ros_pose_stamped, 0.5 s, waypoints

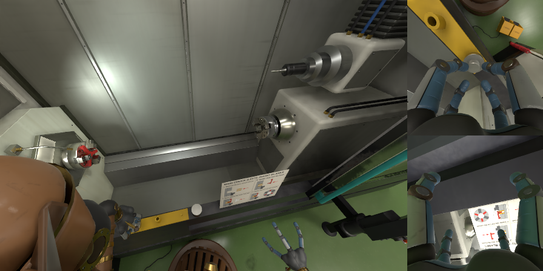R 377 -412 286, 87 35 -34, 8 58 81, 195, tips 0 -110 179, 110 0 179, 0 109 179, -109 0 179. L 180 482 408, 1 5 -100, -83 -55 -3, 50, tips 0 35 179, 34 0 179, 0 -34 178, -35 0 178. Base. Head 14 46. Camera 108 19 1334, 68 17 -72, 24 -97 0
right_pose: {position: {x: 0.3774, y: -0.4120, z: 0.2861}, orientation: {x: 0.266, y: 0.774, z: 0.376, w: 0.434}}
right_gripper: {position: 0.1954}
right_thumb: {thumb_x: 0.0000, thumb_y: -0.1097, thumb_z: 0.1789}
right_index: {index_x: 0.1095, index_y: 0.0000, index_z: 0.1789}
right_middle: {middle_x: 0.0000, middle_y: 0.1095, middle_z: 0.1789}
right_ring: {ring_x: -0.1095, ring_y: 0.0000, ring_z: 0.1789}
left_pose: {position: {x: 0.1799, y: 0.4817, z: 0.4084}, orientation: {x: -0.881, y: 0.472, z: 0.009, w: 0.025}}
left_gripper: {position: 0.0498}
left_thumb: {thumb_x: 0.0000, thumb_y: 0.0349, thumb_z: 0.1791}
left_index: {index_x: 0.0341, index_y: -0.0001, index_z: 0.1786}
left_middle: {middle_x: 0.0000, middle_y: -0.0344, middle_z: 0.1785}
left_ring: {ring_x: -0.0345, ring_y: 0.0001, ring_z: 0.1785}
base: {forward: 0.0000, left: 0.0000, turn_left: 0.000}
head: {pan: 0.245, tilt: 0.800}

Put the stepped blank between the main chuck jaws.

right_pose: {position: {x: 0.3773, y: -0.4119, z: 0.2862}, orientation: {x: 0.266, y: 0.774, z: 0.376, w: 0.434}}
right_thumb: {thumb_x: 0.0000, thumb_y: -0.1096, thumb_z: 0.1789}
right_index: {index_x: 0.1094, index_y: 0.0000, index_z: 0.1790}
right_middle: {middle_x: 0.0000, middle_y: 0.1094, middle_z: 0.1790}
right_ring: {ring_x: -0.1094, ring_y: 0.0000, ring_z: 0.1790}
left_pose: {position: {x: 0.1846, y: 0.4840, z: 0.3586}, orientation: {x: -0.879, y: 0.476, z: 0.001, w: 0.002}}
left_gripper: {position: 0.0503}
left_thumb: {thumb_x: 0.0000, thumb_y: 0.0357, thumb_z: 0.1788}
left_index: {index_x: 0.0345, index_y: -0.0001, index_z: 0.1788}
left_middle: {middle_x: 0.0000, middle_y: -0.0349, middle_z: 0.1786}
left_ring: {ring_x: -0.0350, ring_y: 0.0001, ring_z: 0.1786}
